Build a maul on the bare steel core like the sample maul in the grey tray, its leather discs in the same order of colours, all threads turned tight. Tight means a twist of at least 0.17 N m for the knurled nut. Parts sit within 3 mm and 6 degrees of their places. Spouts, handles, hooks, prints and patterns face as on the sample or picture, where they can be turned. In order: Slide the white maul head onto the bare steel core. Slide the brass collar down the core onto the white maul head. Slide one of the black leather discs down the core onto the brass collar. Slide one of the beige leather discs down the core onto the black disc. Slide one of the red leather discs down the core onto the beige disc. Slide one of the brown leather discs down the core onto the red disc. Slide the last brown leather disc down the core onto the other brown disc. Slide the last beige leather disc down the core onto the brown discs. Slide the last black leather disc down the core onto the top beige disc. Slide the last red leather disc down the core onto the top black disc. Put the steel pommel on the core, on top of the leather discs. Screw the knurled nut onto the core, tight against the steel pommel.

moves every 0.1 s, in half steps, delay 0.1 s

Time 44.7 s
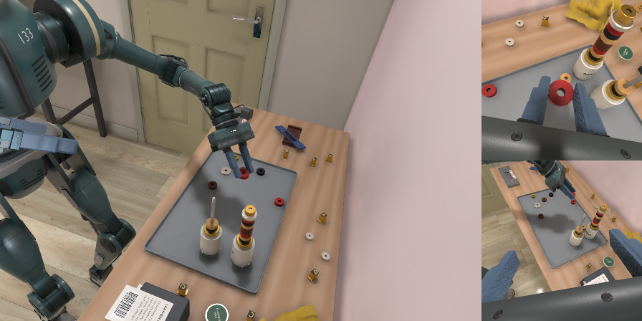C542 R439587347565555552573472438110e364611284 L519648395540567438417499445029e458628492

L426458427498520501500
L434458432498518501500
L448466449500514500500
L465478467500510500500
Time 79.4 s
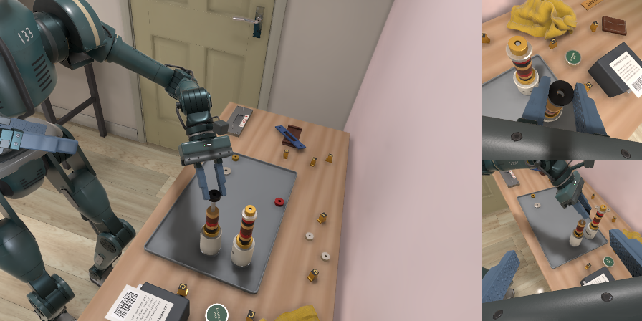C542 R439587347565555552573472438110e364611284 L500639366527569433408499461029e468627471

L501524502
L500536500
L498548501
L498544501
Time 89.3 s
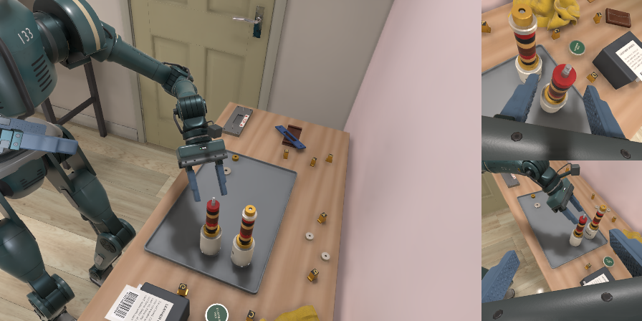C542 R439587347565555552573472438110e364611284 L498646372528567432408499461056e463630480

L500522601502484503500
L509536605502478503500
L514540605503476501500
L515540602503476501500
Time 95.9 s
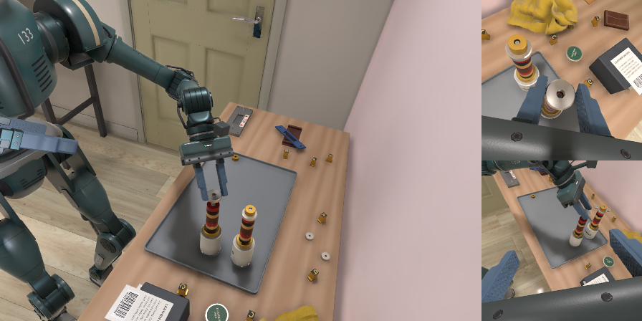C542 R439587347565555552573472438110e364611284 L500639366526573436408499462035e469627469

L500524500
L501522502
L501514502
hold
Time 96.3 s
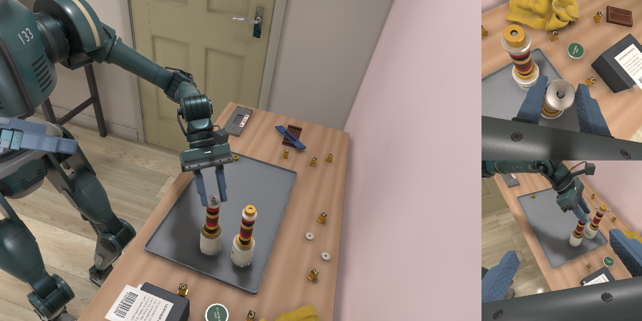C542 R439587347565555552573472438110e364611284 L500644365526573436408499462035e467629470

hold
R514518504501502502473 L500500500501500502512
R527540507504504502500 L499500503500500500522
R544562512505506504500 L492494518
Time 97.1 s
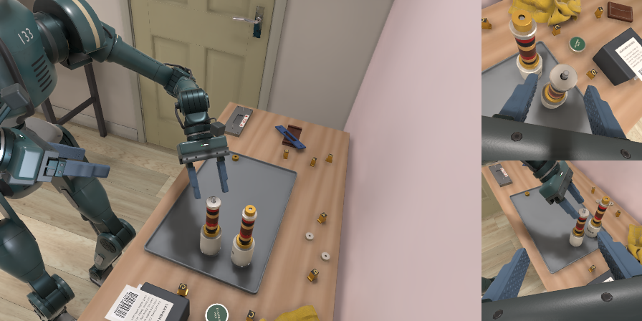C542 R449602350565556551572476434083e366620288 L498643371526572436408499461057e465628478

R564592519506508506500 L503514558501472513500
R564592519506510506500 L511520551502466515500
R564592519506510506500 L514522552503464517500
R563590517506508506500 L514524552502466515500
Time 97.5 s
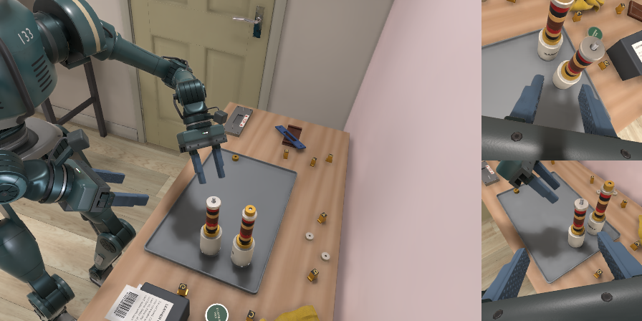C542 R464624355566556550568483429083e371630295 L498646387531576443418491443044e462627487

R563592517506508506500 L515524554502466515500
R563592517506510506500 L514524552502466515500
R564592519507510505500 L513524555503464517500
R564590519507508505500 L512524553503466517500
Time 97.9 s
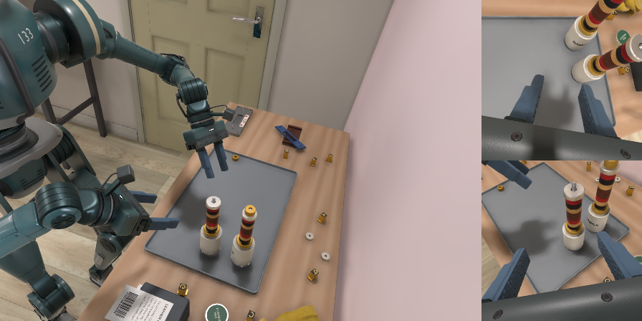C542 R478644358566557548564490424083e376638304 L501651398535581452437483424044e459627493

R561590518506508506500 L514524552502466515500
R558588517506508506500 L512526553502466515500
R549582518506508506500 L512524553502466515500
R536564514505508504500 L512524553502466515500
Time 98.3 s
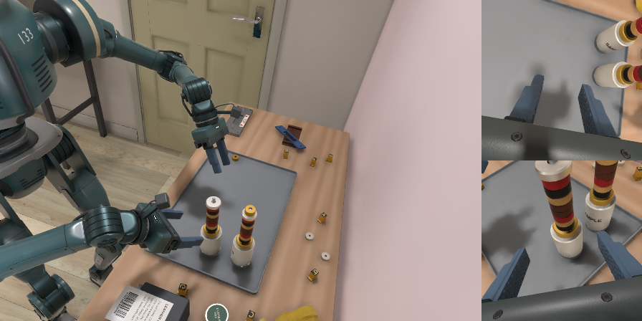C542 R489661362566558547561495421083e383642315 L504655408536585462457479412044e456626497

R522544510 L512524553503466517500
R512520505 L512522553503466517500
R504506500501502502500 L509524552502466515500
L509524552502466515500
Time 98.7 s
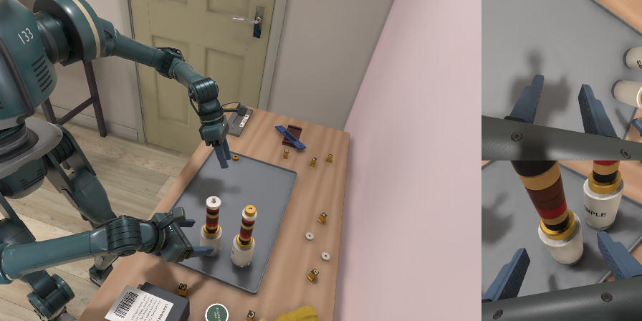C542 R496673365567558546558499418083e387644320 L507661420533591473487477404044e454624501

R500498500500500500500 L509524552503466514500
R500498500 L510524554503464514500
L509524552503466517500
L509524552501466518500
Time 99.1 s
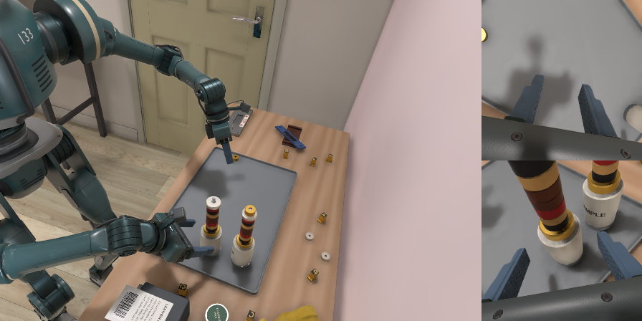C542 R496673365567558546557500418083e387644321 L509667432529594483514479403044e452623504

L510524554502466515500
L511528560502466515500
L512530565502466515500
L511532563502466515500
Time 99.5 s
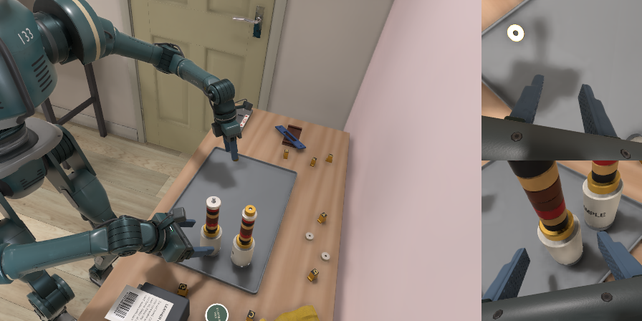C542 R496673365567558546557500418083e387644320 L511672444520598491540483410044e451623505

L509534557502466515500
L510530545502466515500
L507528537503466517500
L504526528503466514500
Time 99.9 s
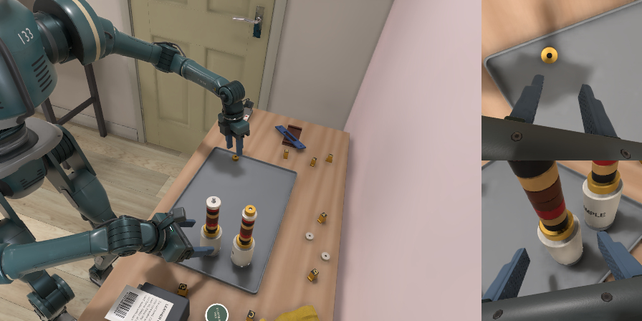C542 R496673365567558546557500418083e387644320 L514679456510599496563490423044e450623506

L502522520502470512500
L500516509501478511500
L500510504501486506500
L498506501502492503500
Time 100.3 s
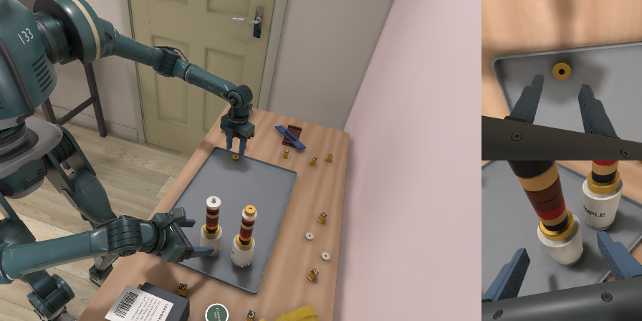C542 R496673365567558546557500418083e387644320 L514684460501600499578498437044e452625503

hold
L500500500500500500500
hold
R503502501 L503502501
R510512506 L505512504
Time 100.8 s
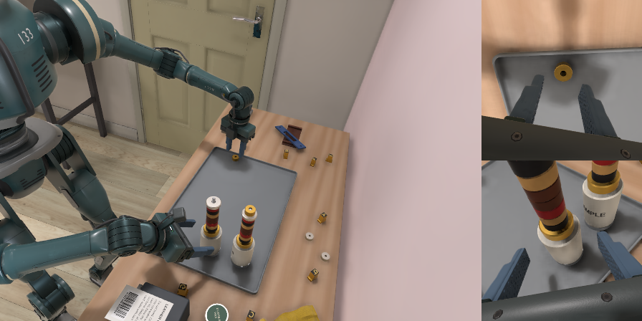C542 R496673365567558546557500418083e387644320 L514685460499600499581501441044e452626502

R519522512 L505522509
R523530519 L505530509
R524532518 L503530505
R522528518 L501528502
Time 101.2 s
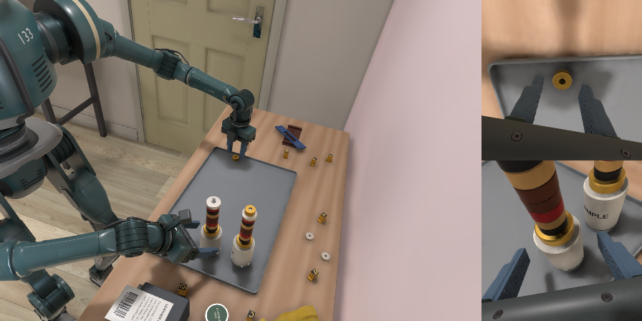C542 R500677367567558546557500418083e390644324 L515689461499600499581501441044e452627501

R517522513 L500522500
R510512506 L500512500
L500504500
hold
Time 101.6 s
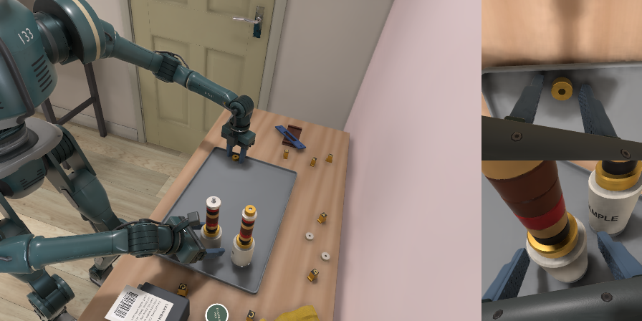C542 R503682370567558546557500418083e393643328 L515693461499600499581501441044e451628500

R500500500500500500462 L500500500500500500473
hold
hold
hold
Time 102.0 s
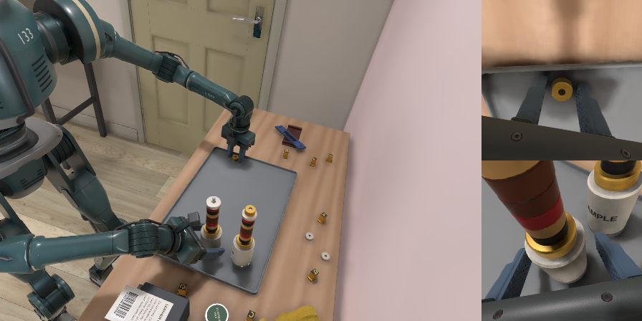C542 R503682370567558546557500418073e393643328 L515693461499600499581501441031e452628500

hold
hold
L500500500500500500492
hold
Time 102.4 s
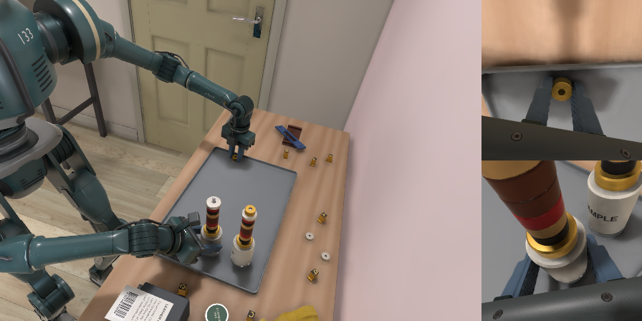C542 R503682370567558546557500418053e393643328 L515693461499600499581501441023e452628500

L500496500
L500478500
L501456497
L499432489
L496416472
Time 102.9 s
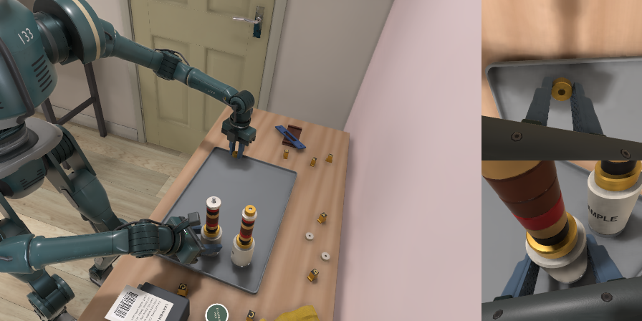C542 R503682370567558546557500418053e393643328 L515687461499600499581501441023e452627501

L493416451500494500500
L489430428500488500500e522508467
L487444413500486500500e528516452
L486452407498488501500e536500454
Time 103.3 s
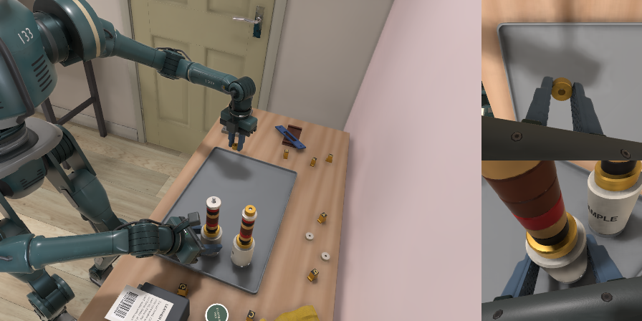C542 R503682370567558546557500418053e393643328 L513670449499600499584500445023e455625499

L485456405498488501500e543480459
L484458403500488500500e547470457
L486458402500486500500e547466453
L486458402498486501500e545464446
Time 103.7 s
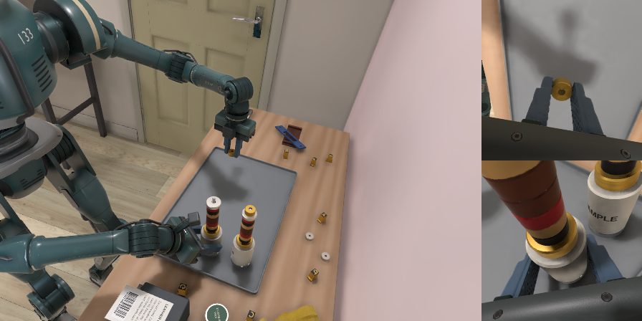C542 R503682370567558546557500418053e393643328 L510661429499600500588500453023e464622489

L484456403498486501500e543460443
L485458405500488500500e541458439
L487458404500488500500e538456434
L487458404498486501500e532464427
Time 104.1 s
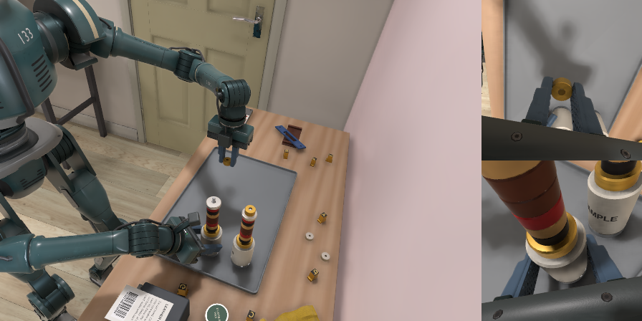C542 R503682370567558546557500418053e393643328 L506652408499600500592501461023e473614477

L484456403498486501500e525464423
L484458403500488500500e519470416
L487458404500488500500e514464416
L487458404500488500500e510456416
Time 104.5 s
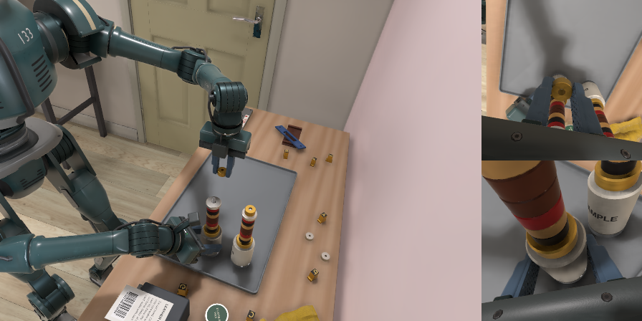C542 R503682370567558546557500418053e393643328 L503643388499600500596501470023e479606460

L488458410499488498500
L487462417499488498500
L489472437500492500500
L492482458498494501500
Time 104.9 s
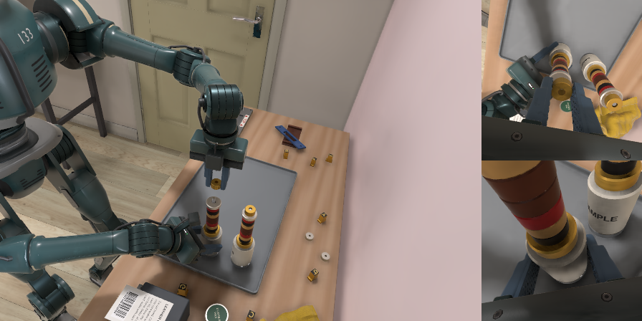C542 R503682370567558546557500418053e393643328 L500635371499600501598501478023e480598442

L496492481
hold
hold
hold
L501516506
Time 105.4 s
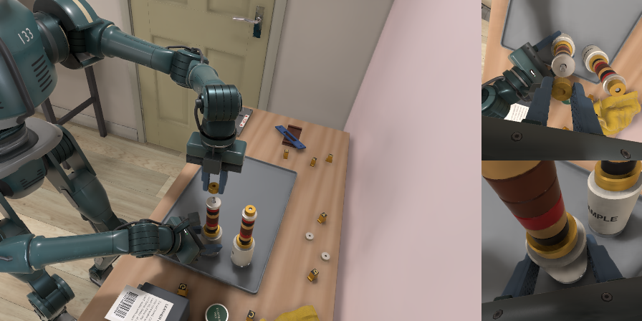C542 R503682370567558546557500418053e393643328 L499633366499600500598501481023e479596437

L503532510
L503534510
L500526504
L499518503
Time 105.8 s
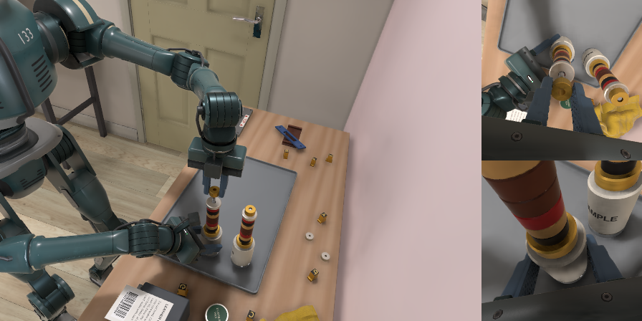C542 R503682370567558546557500418053e393643328 L499638367499600500598501481023e479599439

L500514500
L500512500
L500510500
L500510500
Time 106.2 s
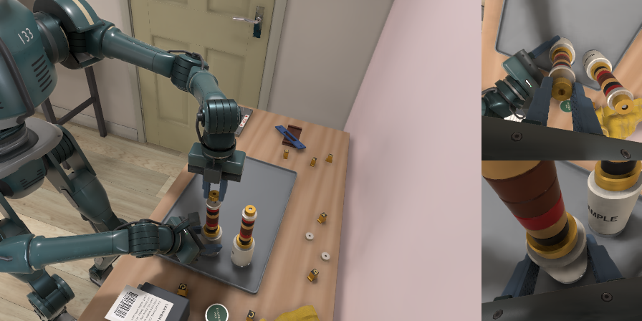C542 R503682370567558546557500418053e393643328 L499641367499600500598501481023e479601439

L500508500
hold
L500502500
L500500500
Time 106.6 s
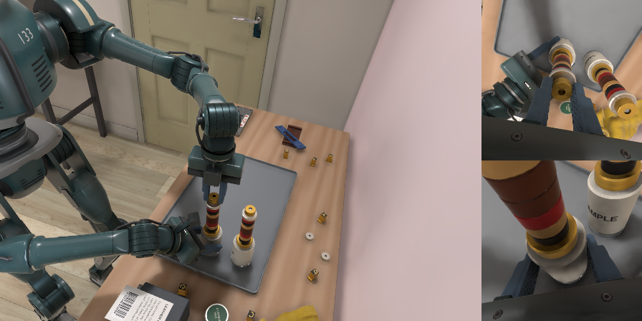C542 R503682370567558546557500418053e393643328 L499643368499600500598501481023e479601439

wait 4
L500498500
hold
hold
hold
L500500500500522500500
L500500500500558500500
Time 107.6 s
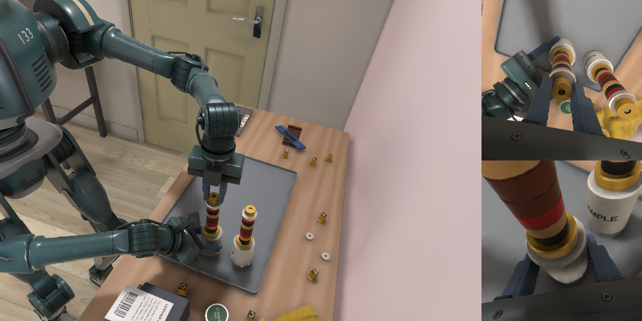C542 R503682370567558546557500418053e393643328 L499642368499600500598501481023e479601439

L500502500500584500500
L500502500499594498500
L500500500499594498500
L499500498500596500500
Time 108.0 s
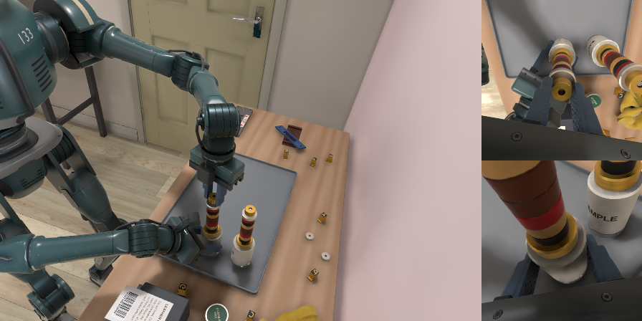C542 R503682370567558546557500418053e393643328 L499643368499600500575501434023e479600440

L499500498500596500500
L499500498500594500500
L499498498500596500500
L499498498498596501500
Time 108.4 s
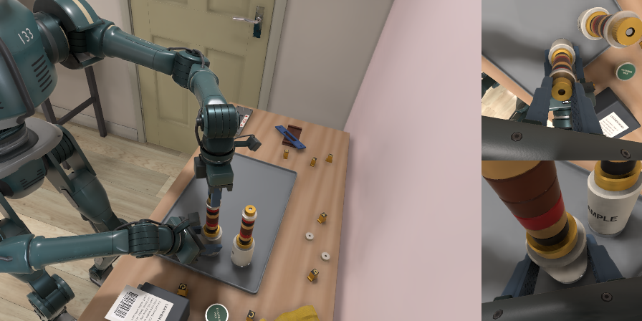C542 R503682370567558546557500418053e393643328 L499643368499600500523500403023e479598440

L499498498498596501500
L499498498498596501500
L499498498498594501500
L499500498498596501500
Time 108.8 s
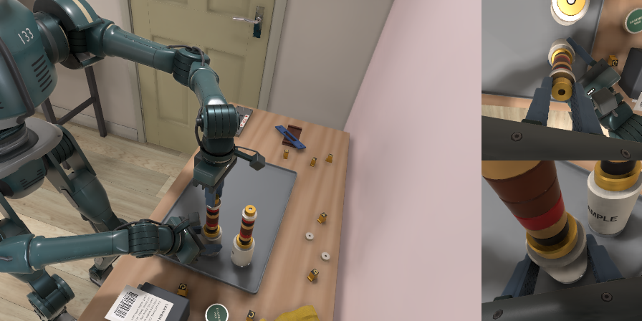C542 R503682370567558546557500418053e393643328 L499643367499600501448500415023e480597440

L497500499498594501500
L497498499498594501500
L497500499498596501500
L497500499498596501500
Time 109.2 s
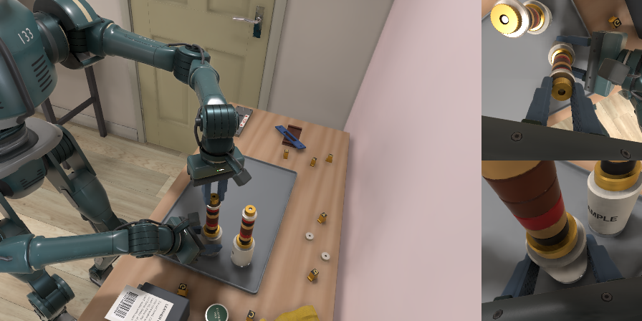C542 R503682370567558546557500418053e393643328 L499643367500600501405500468023e480595440

L497500499498596501500
L500500500499594503500
L500500500501594502500
L498502501500596500500
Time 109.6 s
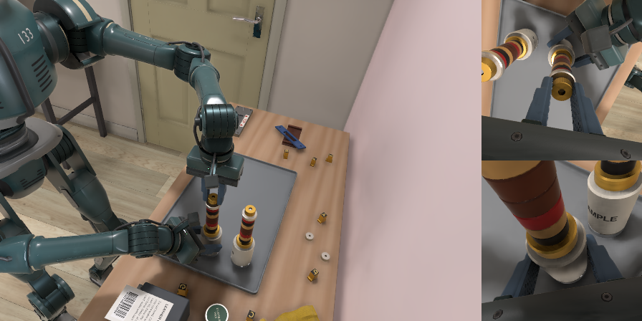C542 R503682370567558546557500418053e393643328 L499643367500600500407500536023e480594441

L498502501500596500500
L500504500501594502500
L500504500501596502500
L500502500500596500500
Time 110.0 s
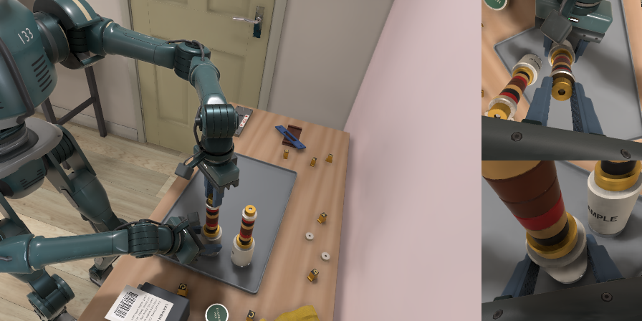C542 R503682370567558546557499418053e393643328 L499643368500600500445500583023e480593441

L500502500500596500500
L500504500500594500500
L500504500500594500500
L500504500500596500500
